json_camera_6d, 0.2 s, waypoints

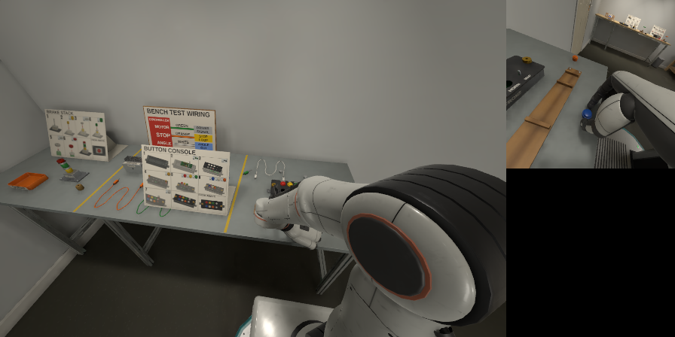R 208 267 747, 10 53 84, 98 10 -18, 16, tips 21 40 177, 21 93 179, 9 61 106, -14 57 94, -30 56 84. Base. Head 8 41. Camera 1578, 0 -75 -66
{"arm": {"position": [0.208, 0.267, 0.747], "rotation": [0.178, -0.842, 0.510, 0.979, 0.099, -0.179], "gripper": 0.016, "thumb": [0.021, 0.040, 0.177], "index": [0.021, 0.093, 0.179], "middle": [0.009, 0.061, 0.106], "ring": [-0.014, 0.057, 0.094], "little": [-0.030, 0.056, 0.084]}, "base": [0.000, 0.000, 0.000], "head": [0.141, 0.715]}

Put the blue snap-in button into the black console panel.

{"arm": {"position": [0.210, 0.270, 0.751], "rotation": [0.179, -0.842, 0.509, 0.979, 0.100, -0.178], "gripper": 0.008, "thumb": [0.021, 0.045, 0.177], "index": [0.022, 0.085, 0.179], "middle": [0.009, 0.062, 0.106], "ring": [-0.014, 0.057, 0.093], "little": [-0.031, 0.056, 0.085]}, "base": [0.000, 0.000, 0.000], "head": [0.139, 0.715]}
